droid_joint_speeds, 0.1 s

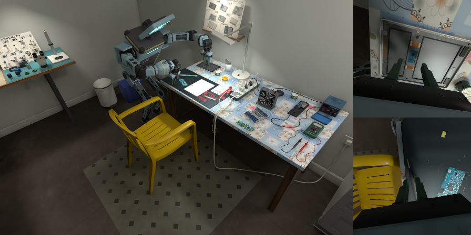R joints 123 22 -91 90 103 -94 69, 489 -75 30, -28 0 -96, 1 100 0, 18. L joints 112 65 -74 95 85 -95 -68, 531 417 43, -1 0 -100, 99 -13 -1, 48. Torso joints 274. Base. Camera 1619 -1244 1035, -52 54 -66, 76 65 -6

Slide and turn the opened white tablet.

[0.03, 0.00, 0.03, 0.01, 0.03, -0.04, 0.01, 0.83, 0.00, 0.00, 0.00, 0.00, 0.00, 0.00, 0.00, 0.56, 0.000, 0.000, 0.000, 0.00]
